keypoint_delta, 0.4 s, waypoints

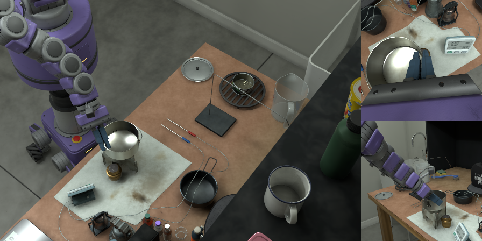R -222 1304 845, 35 72 -60, -86 0 -51, 7. Base. Camera 2306, 1 81 59, 100 -2 0

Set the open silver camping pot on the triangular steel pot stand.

R500509499495500496508500503 B500500500
